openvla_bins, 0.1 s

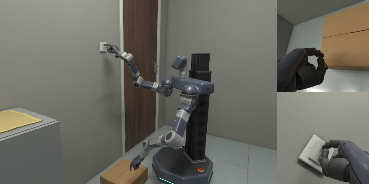R -285 -371 1594, -81 14 57, -20 -98 -6, 0, tips 33 78 94, 29 110 121, 5 40 64, -10 38 59, -22 37 54. L -1 625 1384, 18 97 19, 98 -17 -4, 0, tips 33 -78 95, 29 -110 121, 5 -40 64, -10 -38 59, -22 -37 54. Camera 1146, 0 -98 -20

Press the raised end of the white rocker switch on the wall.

127 128 129 128 128 128 0 128 128 128 128 128 128 128 128 128 128 128 128 128 128 128 128 128 128 128 128 128 0 128 128 128 128 128 128 128 128 128 128 128 128 128 128 128
